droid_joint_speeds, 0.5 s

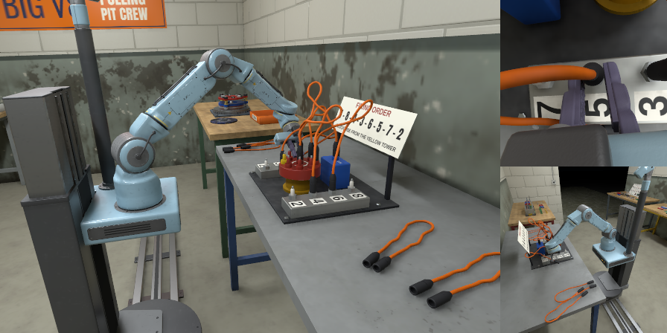R joints -19 46 -7 86 -66 77 103, 637 20 934, 7 -70 -71, -100 -9 0, 18. Torso joints 489. Base. Camera 196 -1083 1297, 21 92 -33, 97 -23 -3

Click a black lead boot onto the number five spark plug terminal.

[0.00, 0.00, -0.01, 0.00, 0.01, 0.00, -0.01, 1.00, -0.002, 0.000, 0.000, 0.000]
